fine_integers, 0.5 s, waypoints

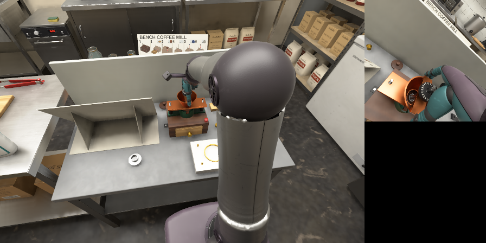R 599 29 963, 0 0 -100, 100 -1 0, 96, tips 15 -13 123, 23 104 125, 7 106 125, -10 40 66, -22 39 59. Base. Head -9 50. Camera 18 142 1482, 63 -10 -77, -15 -99 0
59880,2853,96326,22341,22086,-45,9600,1463,-1253,12275,2329,10374,12497,658,10601,12507,-994,4004,6568,-2168,3863,5938,0,0,0,-1555,8725

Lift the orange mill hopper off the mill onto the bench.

59873,2851,96289,22348,22082,-46,8552,1463,-253,12375,2369,10165,12495,656,9894,12505,-1002,4008,6514,-2146,3866,5949,11,1,3,-1553,8725
